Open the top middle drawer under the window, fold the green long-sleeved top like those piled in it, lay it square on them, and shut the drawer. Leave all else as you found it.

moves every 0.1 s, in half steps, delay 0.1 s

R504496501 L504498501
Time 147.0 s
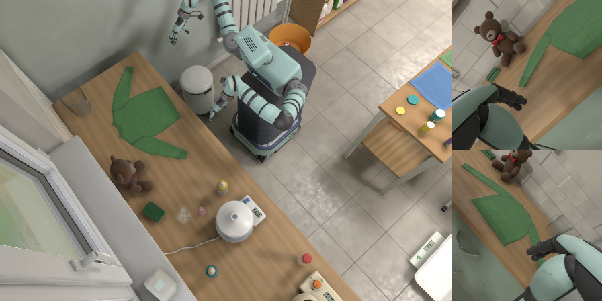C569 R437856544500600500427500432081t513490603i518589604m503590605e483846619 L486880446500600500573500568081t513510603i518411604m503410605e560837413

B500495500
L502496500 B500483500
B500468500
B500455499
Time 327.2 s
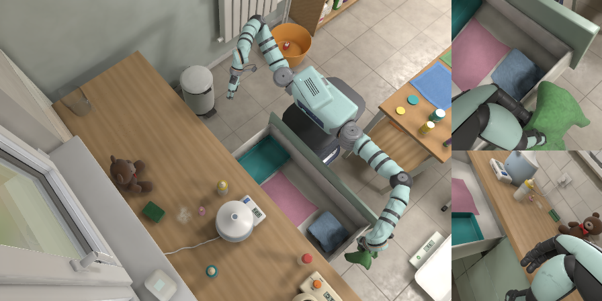C569 R505872469500600500456500410036t513515604i517564605m503564606e537847558 L657912283540579453551439439005t515477605i518460605m503459607e686859350

hold
hold
hold
hold
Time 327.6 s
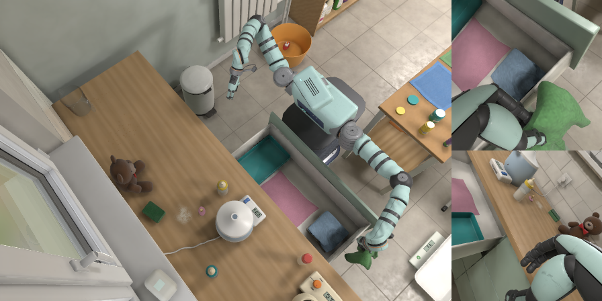C569 R505872469500600500456500410036t513515604i517564605m503564606e537847558 L657912283540579453551439439005t515477605i518460605m503459607e686859350

hold
hold
hold
hold
L489498514498500500500
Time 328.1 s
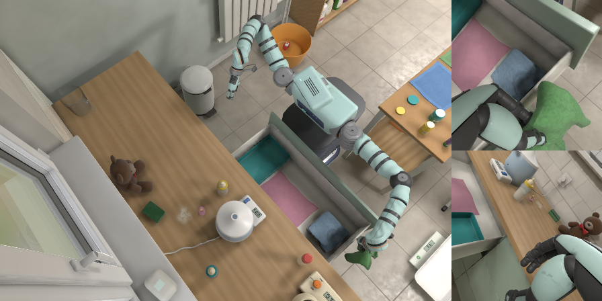C569 R505872469500600500456500410036t513515604i517564605m503564606e537847558 L657912283540579453551439439005t515477605i518460605m503459607e686859350

L477500527
L476502531498500500500
L477504529
L477506529498500500500
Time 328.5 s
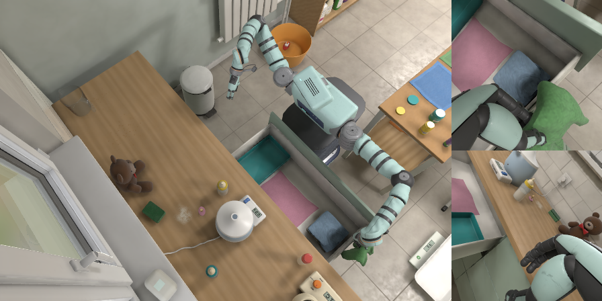C569 R505872469500600500456500410036t513515604i517564605m503564606e537847558 L652913289540578452550437440005t515477605i518460605m503459607e688859351

L477506529
L477508529
L477508529498500500500
L477510527
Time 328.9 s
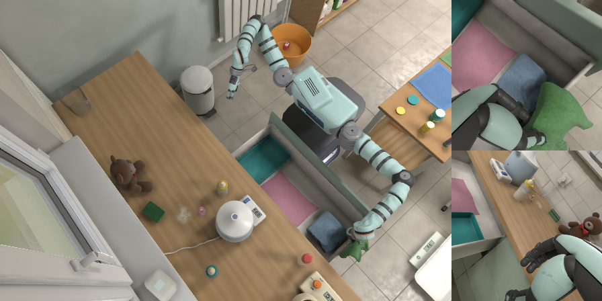C569 R505872469500600500456500410036t513515604i517564605m503564606e537847558 L647916295541577451550436442005t515477605i518460605m503459607e689859352

L479510528500500498500
L479510526
L482510522498500500500
L484512523
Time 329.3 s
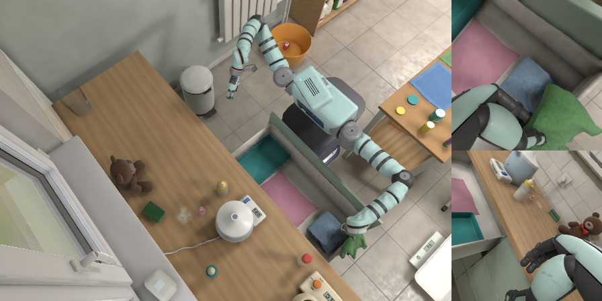C569 R505872469500600500456500410036t513515604i517564605m503564606e537847558 L642919300542576450549435442005t515477605i518460605m503459607e689859351

L484514523
L485514521500500500500i495526483
L485516521
L485516521
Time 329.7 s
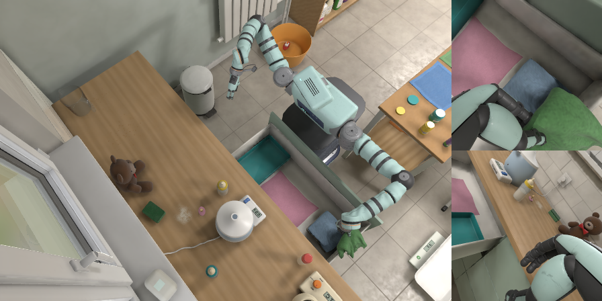C569 R505872469500600500456500410036t513515604i517564605m503564606e537847558 L638923304542575450549434442005t515477605i518460605m503459607e688860351

L485516519498500500500
L487518520
L487520520
L487520520500500500500
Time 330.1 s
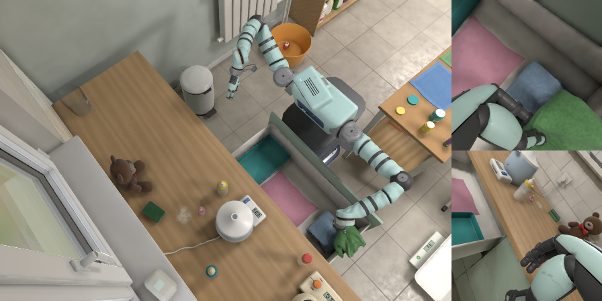C569 R505872469500600500456500410036t513515604i517564605m503564606e537847558 L635928308543575449548433443005t515477605i518460605m503459607e686860350

L488518518
L493510511500500500500
hold
hold
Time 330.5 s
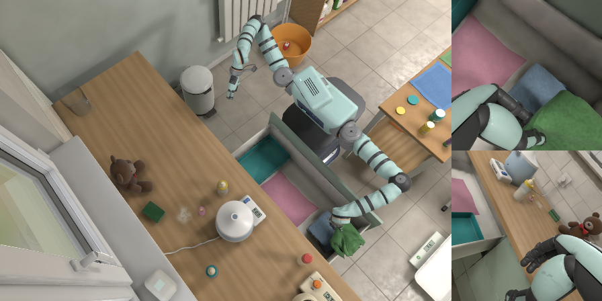C569 R505872469500600500456500410036t513515604i517564605m503564606e537847558 L633931310543574449548433443005t515477605i518460605m503459607e685860349

hold
hold
hold
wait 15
L496506509
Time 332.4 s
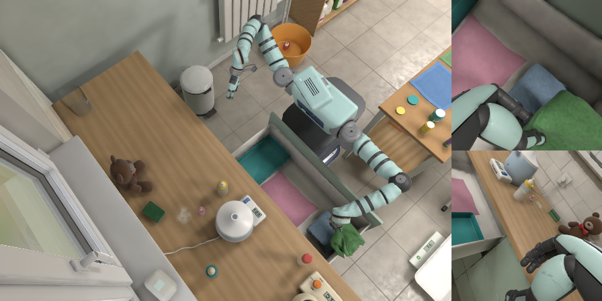C569 R505872469500600500456500410036t513515604i517564605m503564606e537847558 L633931310543574449548433443005t515477605i518460605m503459607e685860349

L492516517498500500500
L489520520499498498500
L490520518
L490520518
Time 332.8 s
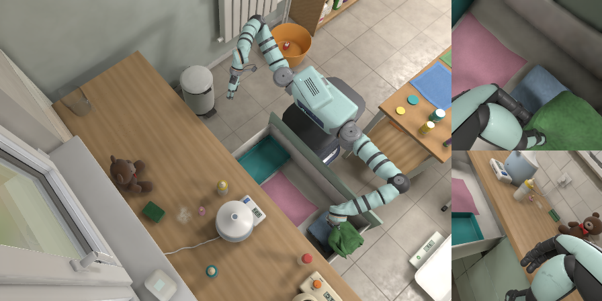C569 R505872469500600500456500410036t513515604i517564605m503564606e537847558 L631935314544573449548432444005t515477605i518460605m503459607e683861347

L491520519
L492522517500498500500
L492522515
L493522513498500500500
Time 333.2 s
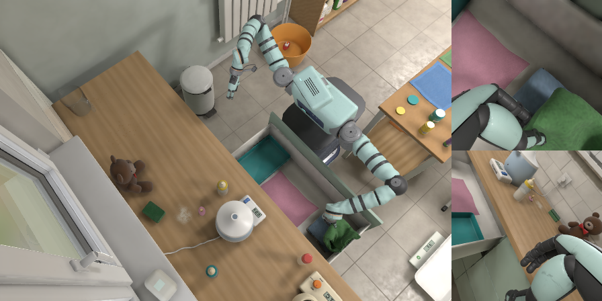C569 R505872469500600500456500410036t513515604i517564605m503564606e537847558 L629941317545573449548432445005t514477605i518460605m503459607e681862346

L495520513
L495520513
L495520511
L496520509e480502491
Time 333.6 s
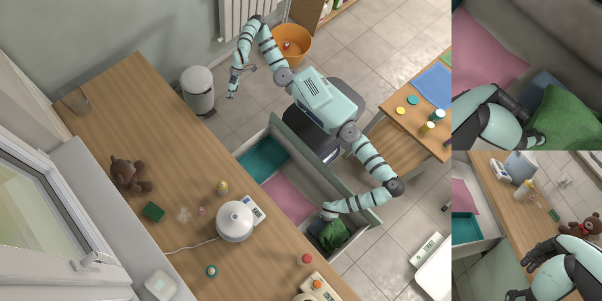C569 R505872469500600500456500410036t513515604i517564605m503564606e537847558 L627946319545573448548431445005t514477605i518460605m503459607e678863344

L496520509498500500500
L496520509498500500500
L496520509
L497510505
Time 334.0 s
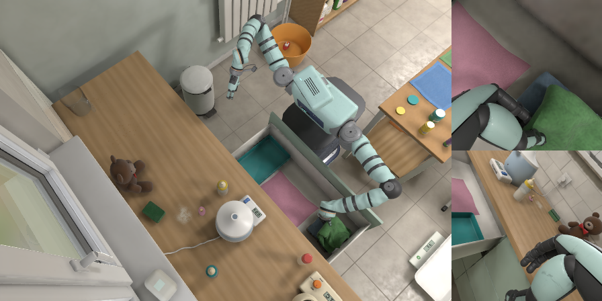C569 R505872469500600500456500410036t513515604i517564605m503564606e537847558 L626951321546572448547431446005t514477605i518460605m503459607e675864342

L501502502
hold
hold
hold
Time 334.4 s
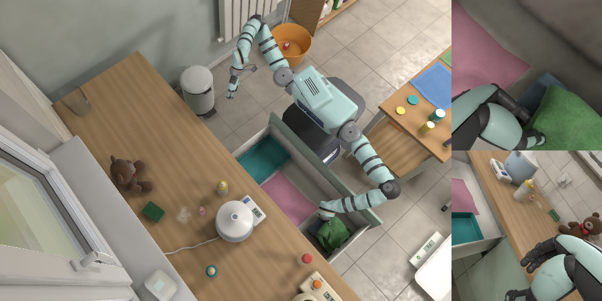C569 R505872469500600500456500410036t513515604i517564605m503564606e537847558 L626952321546572448547431446005t514477605i518460605m503459607e675864342

hold
hold
L500498498
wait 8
L498500508500502500500
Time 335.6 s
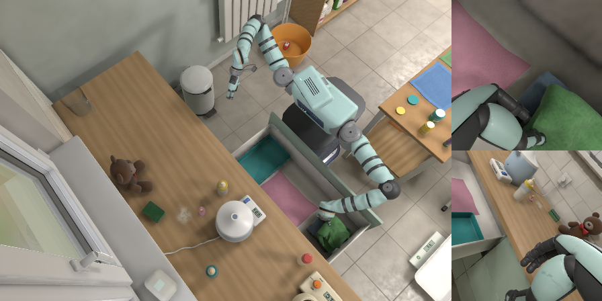C569 R505872469500600500456500410036t513515604i517564605m503564606e537847558 L626952321546572448547431446005t514477605i518460605m503459607e674864342

L493502513500504500500
L490504514500504500500
L490504514498504500500
L490506514498506500500
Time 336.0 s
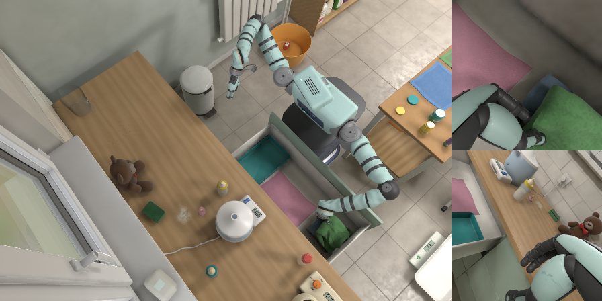C569 R505872469500600500456500410036t513515604i517564605m503564606e537847558 L624953323544572446546430445005t514477605i518460605m503459607e673865341

L490506514500506500500i495526483
L493506513
L493508513500504500500
L493508511500504500500
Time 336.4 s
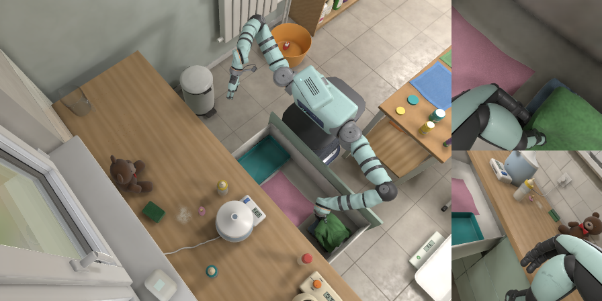C569 R505872469500600500456500410036t513515604i517564605m503564606e537847558 L622955326543571445544430443005t515477605i518460605m503459607e670866340

L493508511500504500500
L495510511
L496510509502502500500
L496510507502504500500
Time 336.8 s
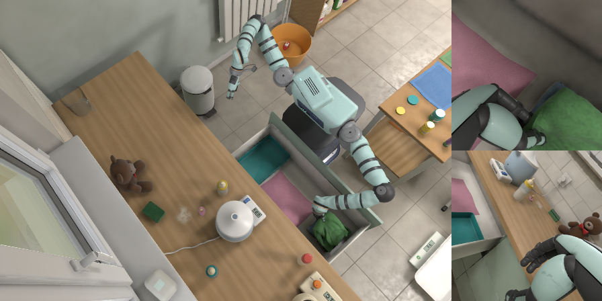C569 R505872469500600500456500410036t513515604i517564605m503564606e537847558 L620958328542571444542430442005t515477605i518460605m503459607e668867339

L496510507
L497506505500502502500
hold
hold
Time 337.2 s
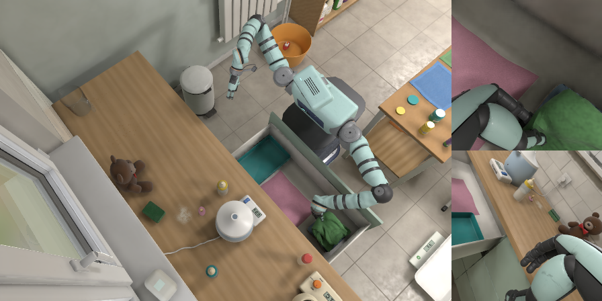C569 R505872469500600500456500410036t513515604i517564605m503564606e537847558 L619960329540571443541430442005t515477605i518460605m503459607e667868339

hold
hold
hold
hold
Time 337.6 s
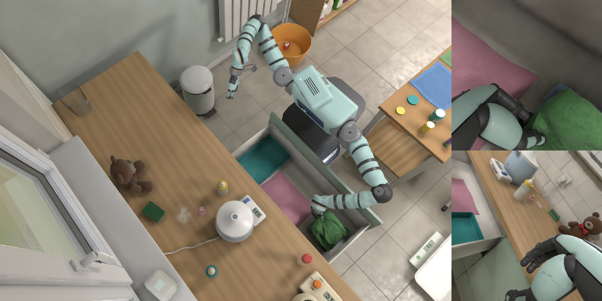C569 R505872469500600500456500410036t513515604i517564605m503564606e537847558 L619960329540571443541430442005t515477605i518460605m503459607e667868339

hold
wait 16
L500500502502502500500
L497500505502504500500
L496502509502506500500
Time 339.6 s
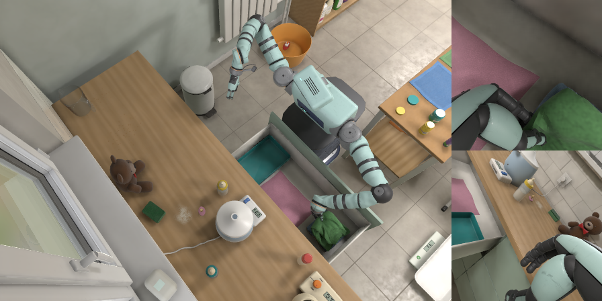C569 R505872469500600500456500410036t513515604i517564605m503564606e537847558 L619960329539572442540430441005t515477605i518460605m503459607e667868339

L494502509502506500500
L492502508502506500500
L492502508501506502500
L496500507
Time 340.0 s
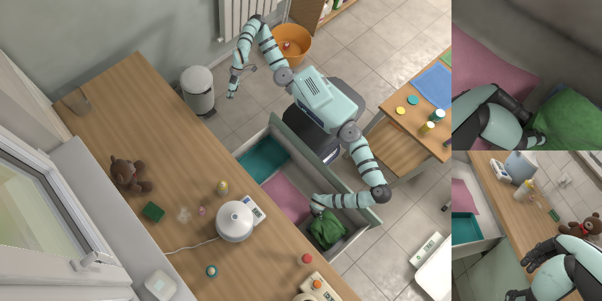C569 R505872469500600500456500410036t513515604i517564605m503564606e537847558 L617960330537572441538430439005t515477605i518460605m503460607e665868338

hold
L501500502502500500500
hold
hold
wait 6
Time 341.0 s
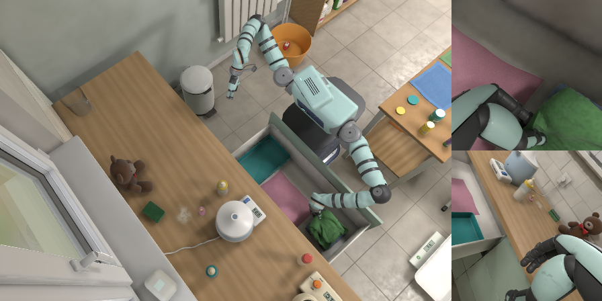C569 R505872469500600500456500410036t513515604i517564605m503564606e537847558 L617960331536572441537430439005t515477605i518460605m503459607e665868338

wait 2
Lt503459480i496523486m502513491
Lt500476491i499507496m500498499
L500500502t498497499i500487501m500485499
Lt498506499i500481500m499481499
L502502500t497508499i499481499m500482499
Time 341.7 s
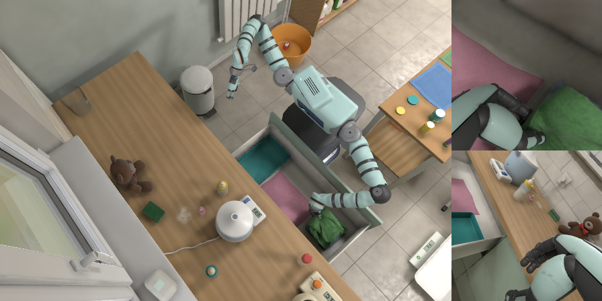C569 R505872469500600500456500410036t513515604i517564605m503564606e537847558 L616960331536572441537431438015t514478605i518451605m503449605e665868338

Lt498507500i499482499m501484500
Lt498505500i498483500m501488500
Lt499501500i499484500m501498500
Lt500499500i499485501m500503500
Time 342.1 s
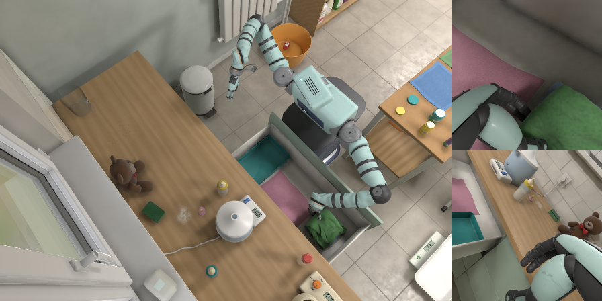C569 R505872469500600500456500410036t513515604i517564605m503564606e537847558 L616960331536572441537431438035t512485604i517441603m504434605e665868338

L502500500
L501500502i500490502m500503500
Li501504502m500502501
L501496502i501509501
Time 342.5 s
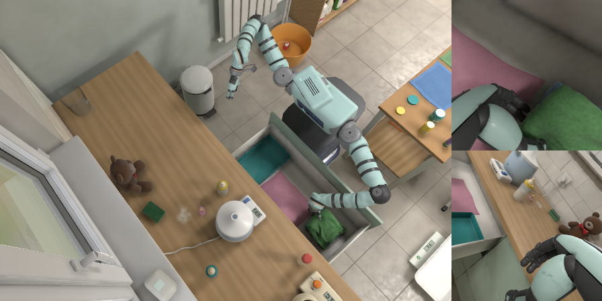C569 R505872469500600500456500410036t513515604i517564605m503564606e537847558 L616960332536572441537431438037t512484604i517430605m504438605e665868338

hold
L502496500i500505500m500501500
L501496502
hold
hold
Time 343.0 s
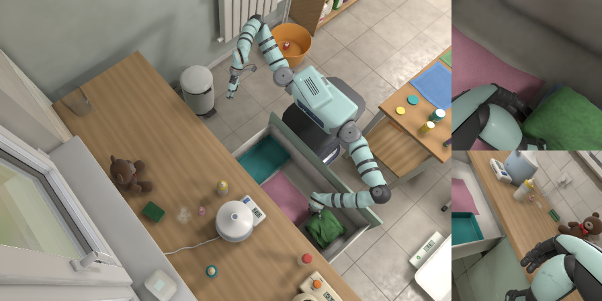C569 R505872469500600500456500410036t513515604i517564605m503564606e537847558 L616960332536572441538431438033t512484604i517438605m503439605e665868338

hold
Li501501500
hold
L500498502i501501500
L496496509e486496497
L492492515i500501500
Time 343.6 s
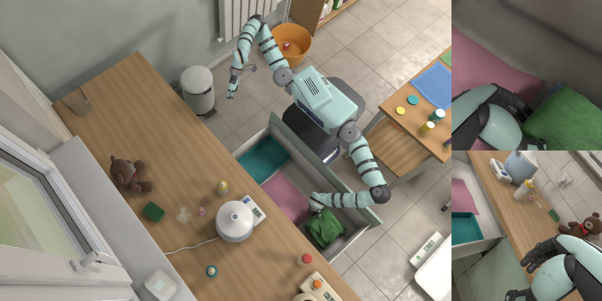C569 R505872469500600500456500410036t513515604i517564605m503564606e537847558 L616960332536572441538431438032t512484605i518439605m503439605e664868338

L492490517498500500500
L492488515t501499500i499500500
L493488513
L493482513t500499500
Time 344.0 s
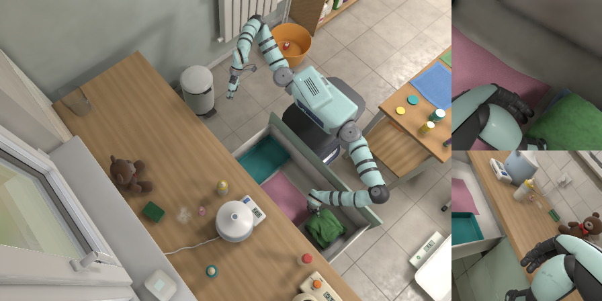C569 R505872469500600500456500410036t513515604i517564605m503564606e537847558 L614958335536572440537430439032t513484605i518439605m503439605e663867338

L495470513
L495462511
L496460507
L499454504
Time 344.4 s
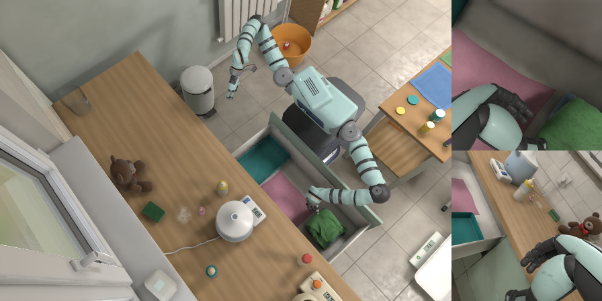C569 R505872469500600500456500410036t513515604i517564605m503564606e537847558 L612951338536572440537430439031t513483605i517439605m503439605e664864339

L502448500502496500500
L505442497504492501500
L509434490503490503500
L515432481503488503500
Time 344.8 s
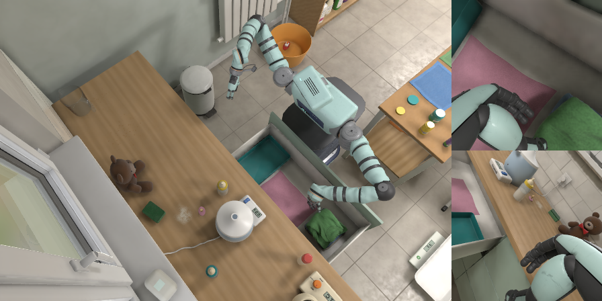C569 R505872469500600500456500410036t513515604i517564605m503564606e537847558 L613940337537573443540432439031t513483605i517439605m503439605e670860342

L521436474503488503500
L526440469503488503500
L529442464504490501500
L525456471504492501500
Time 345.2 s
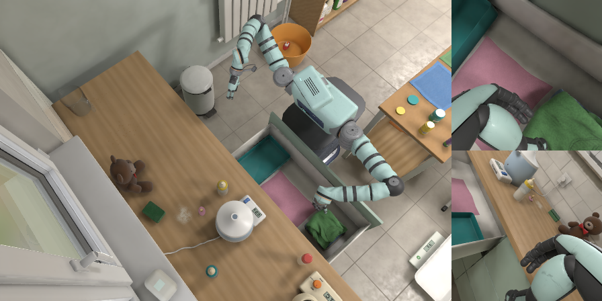C569 R505872469500600500456500410036t513515604i517564605m503564606e537847558 L617926331540576449547435441031t513483605i517439605m503439605e679858346

L513478487
hold
hold
L504514482501500502500t500498500i500503500m500503500
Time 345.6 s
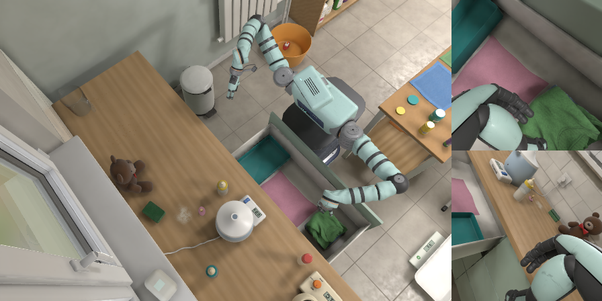C569 R505872469500600500456500410036t513515604i517564605m503564606e537847558 L620922328541577451549436441031t513483605i517439605m503439605e681858347

L507528463503500503500t500495500i500505500m500505500
L508534457505500505500t500495500i500506500m500505500
L508538459505500505500t500495500i500506500m500505500
L509540461505500505500t500495500i500506500m500505500
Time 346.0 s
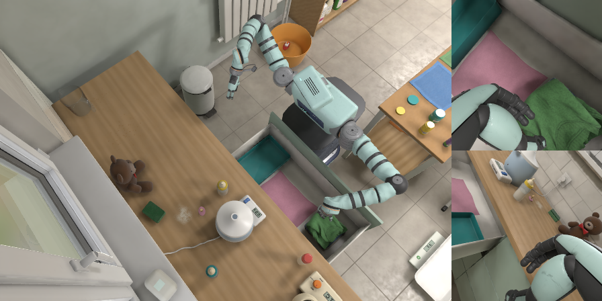C569 R505872469500600500456500410036t513515604i517564605m503564606e537847558 L621929321539580454551439439022t513479605i517444606m504444605e680860346

L506540465505500505500t500496500i500506500m500505500
L506540466505500505500t500496500i500506500m500506500
L505540468505500505500t500495500i500506500m500506500
L505538472505500505500t500495500i500506500m500506500
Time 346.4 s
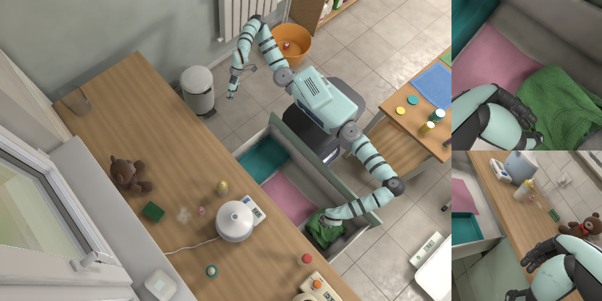C569 R505872469500600500456500410036t513515604i517564605m503564606e537847558 L622939312536583458553444437010t513474605i517452606m504450606e677862344

L506532477503500505500t500495500i500506500m500506500
L504526482503500505500t500495500m500505500e480506491
L503522486503500505500t500495500e481506491
L503520488503500505500t500495500e483508492
